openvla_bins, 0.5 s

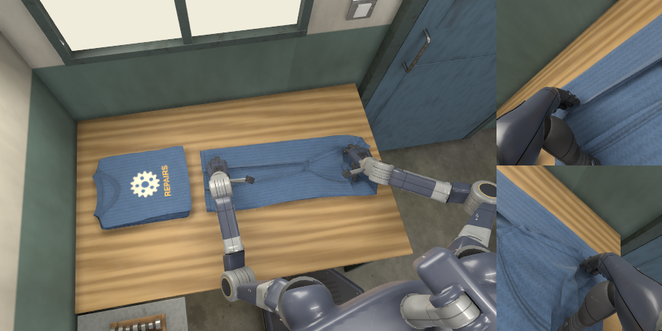R 396 -1 1411, -2 37 93, -18 -91 36, 96, tips 15 -12 123, 21 105 124, 4 106 126, -12 107 121, -28 104 102. L -97 44 1389, -3 37 93, 17 92 -36, 96, tips 15 11 122, 21 -101 125, 4 -106 125, -13 -107 122, -28 -102 103. Base. Camera 1314, 2 -39 -92

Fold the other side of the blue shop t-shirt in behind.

146 125 129 128 128 128 255 128 128 128 128 128 128 128 128 128 128 128 128 128 128 128 128 128 128 128 128 128 221 127 128 128 128 131 128 128 128 128 128 128 128 128 128 128 128 128 128
